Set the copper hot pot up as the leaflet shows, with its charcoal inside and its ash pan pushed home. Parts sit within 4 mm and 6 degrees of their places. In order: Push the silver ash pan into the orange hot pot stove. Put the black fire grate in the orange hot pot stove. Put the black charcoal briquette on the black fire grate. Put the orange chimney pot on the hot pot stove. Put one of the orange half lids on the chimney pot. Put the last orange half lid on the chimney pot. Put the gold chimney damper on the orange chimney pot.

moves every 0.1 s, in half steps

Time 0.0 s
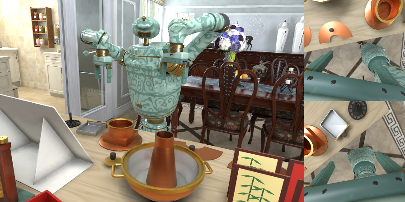C516 R436554528499600500433500574110e400497591 L528542481500600500432500573110e583474525

hold
B499500505
B496501517
R502498500 B492502532
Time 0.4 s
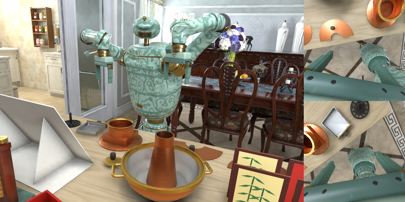C516 R439554526500600500430500572110e401497589 L532542482501600500430500571110e586474526

B489503547
B486503560
L502498502 B484503569
B483503572
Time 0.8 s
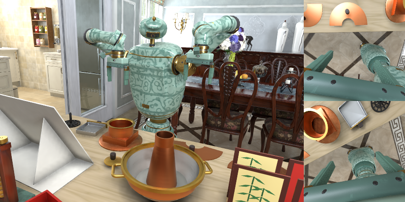C516 R461554518500600500419500558110e411497574 L560542491500600500418500557110e603474542

B484504571
B485504565
B487503556
B490502543
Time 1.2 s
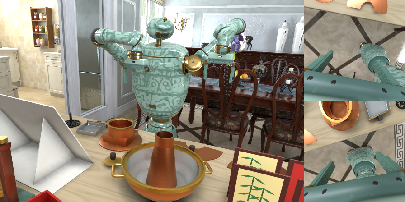C516 R483554513499600500410500543110e425497559 L586542504500600500409500542110e620474564

B494501527
hold
hold
hold
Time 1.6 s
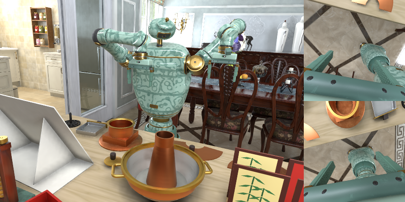C516 R487554513500600500408500540110e429497555 L589542507500600500408500539110e623474570

hold
hold
hold
R480506499496498501492
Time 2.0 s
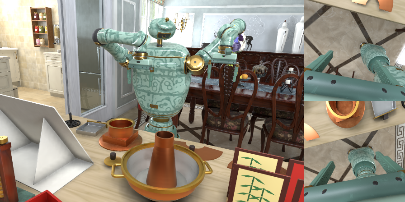C516 R487554513500600499408500540110e429497555 L589542507500600500408500539110e623474569

R458516499492496503486
R434536497490496503500
R418554497491496505491
R405568498489494505500
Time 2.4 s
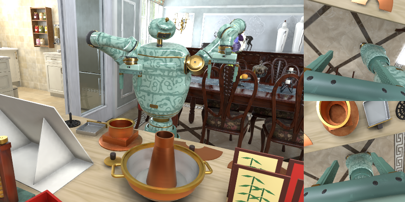C516 R472563512497600492407500537087e419501559 L589542507500600500408500539110e623474569

R404572497487492504491
R402574497485494504500
R404572497485494506492
R404572497487494506500
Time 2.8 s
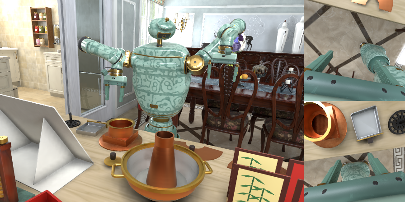C516 R451579511494598482405500532070e404509568 L589542507500600500408500539110e623474569

R405572498487494504493
R416574497487494504500
R430572497487494504497
R454560498492496503500
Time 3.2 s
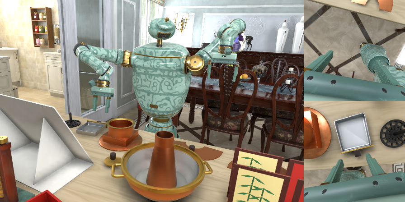C516 R435594511493596474404500527060e394518576 L589542507500600500408500539110e623474569

R476546499494498501500
R492526499
R498508502
hold
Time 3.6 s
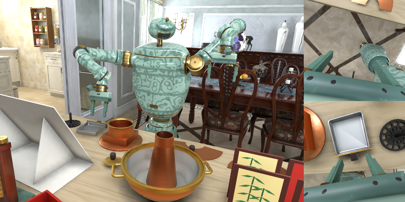C516 R433599511493596472404500527060e393522578 L589542507500600500408500539110e623474569

hold
hold
hold
R502498500
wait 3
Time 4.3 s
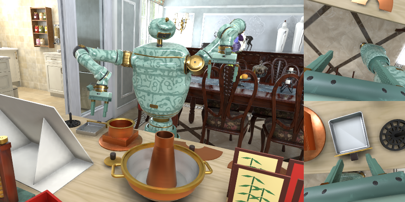C516 R433599511493596472404500527060e393522578 L589542507500600500408500539110e623474569

R500514498500500502496
R501530496500498502493
R502536498
R500532500500500500497
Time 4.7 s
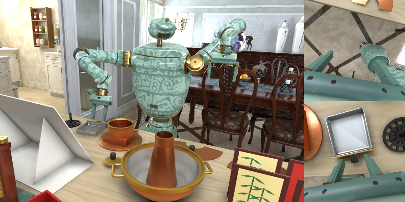C516 R433604510492596472403499526050e393525576 L589542507500600500408500539110e623474569

R500530500
R500528500
R502516500
hold
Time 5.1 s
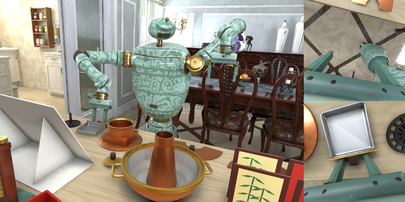C516 R433609510492596472404499526050e394528575 L589542507500600500408500539110e623474569

hold
R500498502500500500460
R500498502500500500460
R500500500500500500461
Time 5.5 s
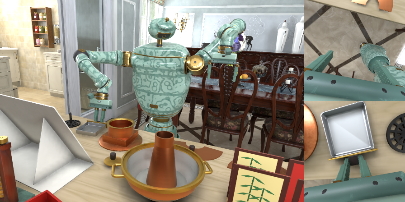C516 R433609510492596472403499526023e394528575 L589542507500600500408500539110e623474569

R500500500
hold
hold
R500480500
R502456502
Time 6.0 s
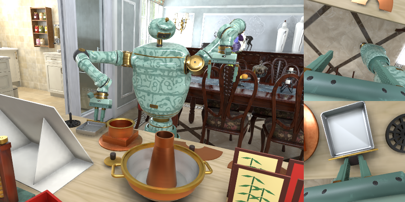C516 R433607510492596472404500526023e394527575 L589542507500600500408500539110e623474569

R507430507498506500500
R516420514498512500500
R534440531500516500500
R551472545500516500500
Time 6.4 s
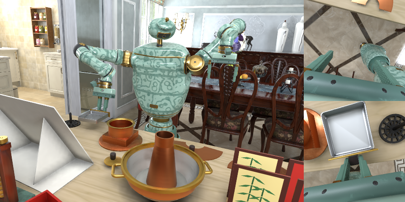C516 R439594515490596473406500535023e394519577 L589542507500600500408500539110e623474569

R547500540500512500500
R531512526500508500500
R514512514
hold
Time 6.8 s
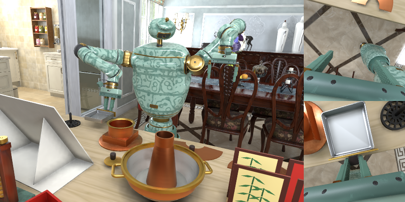C516 R444596519488596473408500539023e395519574 L589542507500600500408500539110e623474569

hold
hold
R519500513
R539504527498498500500
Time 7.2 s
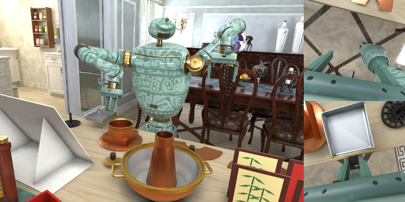C516 R447596521489596473408500539023e396519574 L589542507500600500408500539110e623474569

R561506540500496500500
R575508546500494500500
R583514541500492500500
R583518525500490500500
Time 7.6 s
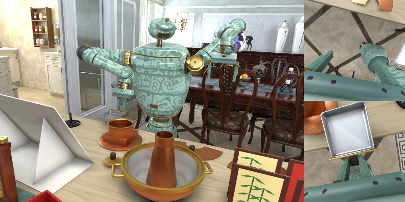C516 R462599529490596473406500535023e402520566 L589542507500600500408500539110e623474569

R580520504500486498500
R575520486500482498500
R570520475500478500500
R566520470498480500500
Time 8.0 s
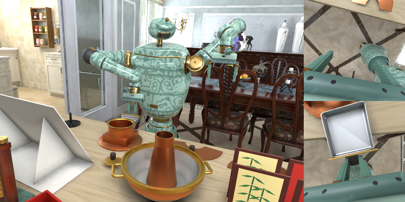C516 R478604526493596472402500522023e414524555 L589542507501600500408500539110e623474569

R553518469498486500500
R534512468498492500500
R512506469
R496502469
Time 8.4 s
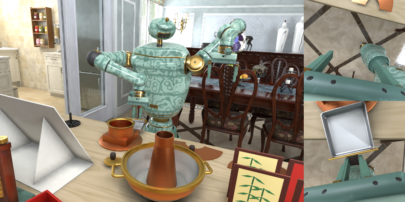C516 R484606519495596472401500517023e421527550 L589542507500600500408500539110e623474569

R489500474498502500500
R490498481498504500500
R494498487498508500500
R497498490500512500500
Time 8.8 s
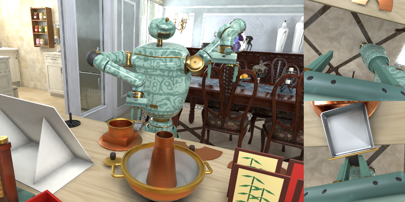C516 R482606515494596471402500520023e421527550 L589542507500600500408500539110e623474569

R501498490500514500500
R504498486498516500500
R504498482498520500500e515512492
R507498481500520500500
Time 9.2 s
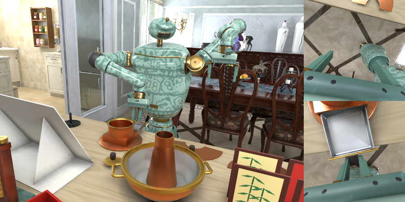C516 R484606512491596472405501531023e423528549 L590542507500600500408500539110e623474569

R503498476500518500500
R500500470498514502500
R495500463498510502500
R490498456
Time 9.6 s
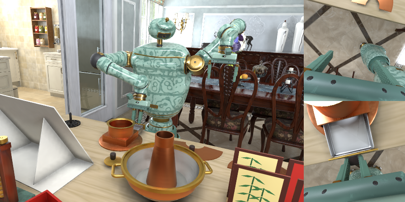C516 R483607505489596473408500539023e427530547 L589542507500600500408500539110e623474569

R482498449
R479498445
R479498445
R480498449
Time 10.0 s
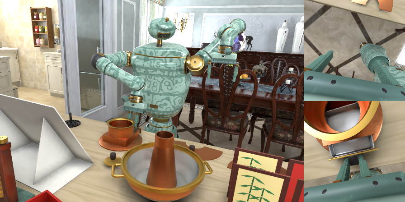C516 R479607494489596473408500539023e428530547 L589542507500600500408500539110e623474569

R485498462
R488498472
R491498479
R492498483
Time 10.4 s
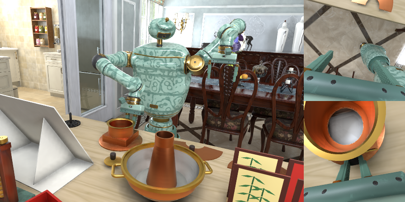C516 R476607488489596473408500539023e430531546 L589542507500600500408500539110e623474569

R495498489
hold
hold
hold
R497498494500500500522
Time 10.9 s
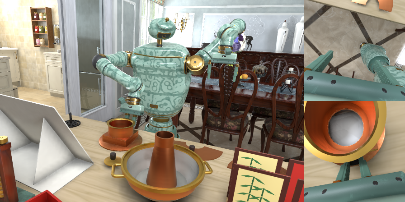C516 R476607488489596473408500539023e430532546 L589542507500600500408500539110e623474569

hold
hold
hold
R500500502
hold
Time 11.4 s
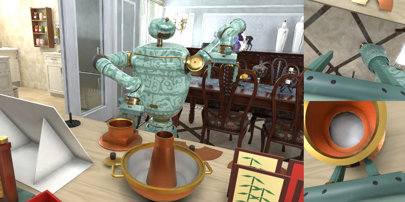C516 R476607487489596473408500539045e430532546 L589542507500600500408500539110e623474569

hold
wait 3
R500474500
R498450502
R482432512
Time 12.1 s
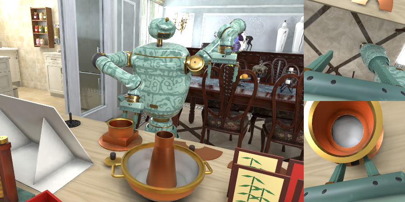C516 R476604487489596473408500539045e429528546 L589542507500600500408500539110e623474569

R461432523
R428450539498508500500e428468539
R402472554498518500503
R387488560498536502500
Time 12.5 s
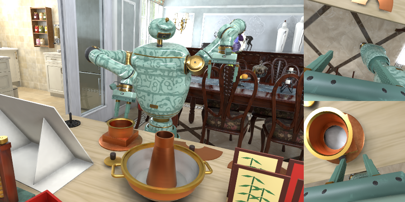C516 R463592494488595473410501544048e416521554 L589542507500600500408500539110e623474569

R382490557497550504500
R381490549497554504500
R376490540499554504500
R373488532499550504500
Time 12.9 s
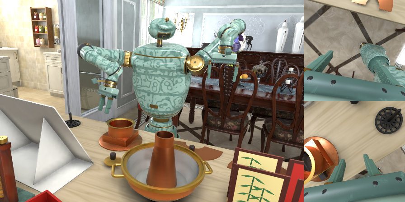C516 R438589504477594477432501573048e402518567 L589542507500600500408500539110e623474570

R374486526499540504500
R375486518500524502500
R377488514
R384494511
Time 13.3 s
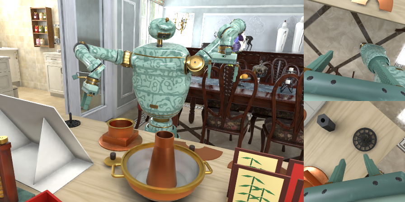C516 R412587509472594481447501585048e393517580 L589542507500600500408500539110e623474569

R396504509
R427516507
R457524504
R482518502
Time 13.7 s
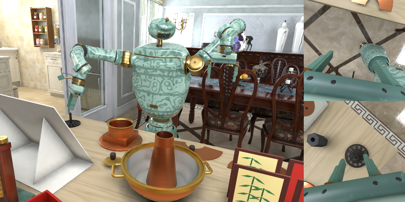C516 R397589510472594482447500585048e389520586 L589542507500600500408500539110e623474569

hold
hold
hold
R502504502500514502500
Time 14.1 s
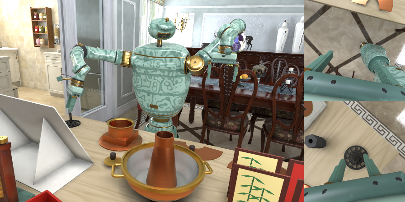C516 R395591510471594482447500585048e388520586 L589542507500600500408500539110e623474569

R502510502500526502497
R502518502500526500500
R502524502500516500500
R500530502500508500500
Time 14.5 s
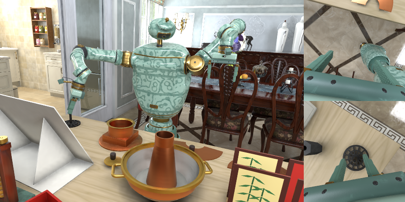C516 R395595511468594487461500592045e390522583 L589542507500600500408500539110e623474569

R500534502500502500495
R502534500
R502530500
R502518500
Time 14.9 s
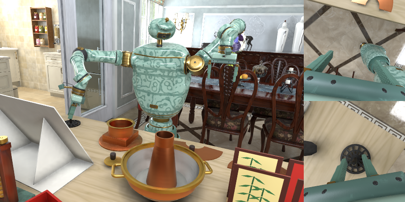C516 R395602511468594487462500592040e390525582 L589542507500600500408500539110e623474570

hold
hold
R500498502498500500460
hold
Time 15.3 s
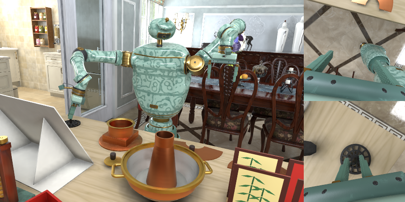C516 R395602511468594486462501592013e390526582 L589542507500600500408500539110e623474570

hold
hold
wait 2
R502476498500500500500
R507452495
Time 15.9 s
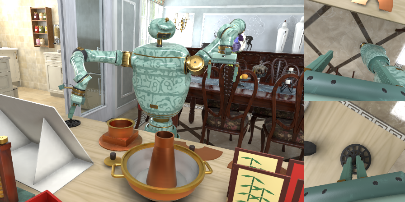C516 R395601511468594487462500592011e390525582 L589542507500600500408500539110e623474569

R526428485500494500500
R550422474500488500500
R576426460500478500500
R593440450500470500500
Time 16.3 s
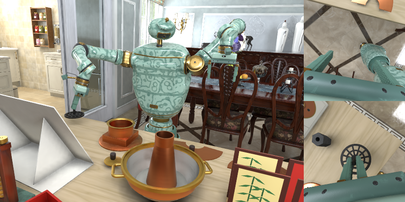C516 R405586505470594484454500589011e393517578 L589542507500600500408500539110e623474569

R602454443500468500500
R607462441500468500500
R609468440500466500500
R609470440500466500500
